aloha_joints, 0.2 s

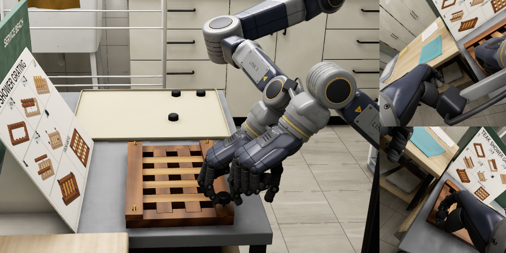R joints -21 72 -93 72 37 -91 104, 430 168 942, 0 0 -100, 99 -14 0, 23, tips 15 28 124, 24 64 125, 7 67 125, -10 43 56, -22 41 51. L joints 79 34 -63 122 36 -94 6, 420 311 1022, 0 0 -100, -100 0 0, 25, tips 14 -19 125, 15 -75 126, 7 -44 74, -10 -40 66, -21 -39 60. Torso joints 657. Base. Camera 733 1140 1545, -21 -89 -41, -98 22 2
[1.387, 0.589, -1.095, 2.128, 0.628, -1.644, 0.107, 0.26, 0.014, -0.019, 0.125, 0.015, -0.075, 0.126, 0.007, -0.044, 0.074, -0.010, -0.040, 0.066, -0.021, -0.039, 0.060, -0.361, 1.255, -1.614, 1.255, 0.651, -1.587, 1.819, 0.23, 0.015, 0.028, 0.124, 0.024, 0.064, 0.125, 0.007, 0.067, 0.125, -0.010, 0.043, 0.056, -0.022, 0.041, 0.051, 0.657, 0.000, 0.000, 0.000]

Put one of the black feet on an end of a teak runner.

[1.387, 0.589, -1.095, 2.128, 0.628, -1.645, 0.107, 0.26, 0.015, -0.020, 0.125, 0.015, -0.075, 0.126, 0.007, -0.043, 0.074, -0.010, -0.040, 0.066, -0.021, -0.039, 0.059, -0.365, 1.247, -1.617, 1.251, 0.646, -1.584, 1.825, 0.08, 0.016, 0.039, 0.121, 0.023, 0.058, 0.123, 0.006, 0.061, 0.123, -0.010, 0.043, 0.056, -0.021, 0.041, 0.052, 0.657, 0.000, 0.000, 0.000]
